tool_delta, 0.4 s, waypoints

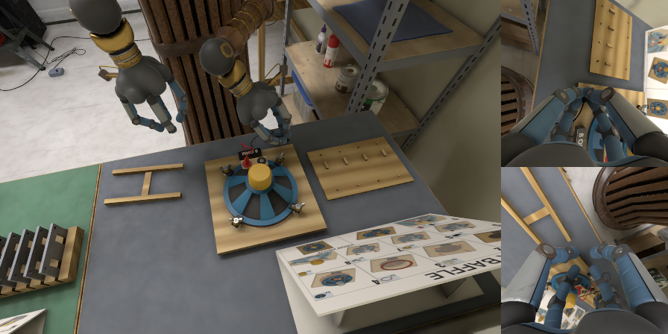R -243 474 474, 17 98 -5, 88 -13 45, 36, tips 0 -28 179, 28 0 179, 0 28 179, -27 0 179. L 75 550 484, 60 78 -18, 74 -62 -26, 6, tips 0 8 179, 8 -4 180, 1 -17 179, -19 1 177. Base. Camera 621, -3 83 56, 100 4 0

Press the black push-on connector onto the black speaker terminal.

R500500500t500500500i500500500m500500500r500500500 L470497462551481489494t500489494i483504490m499514493r510499495 B500500500
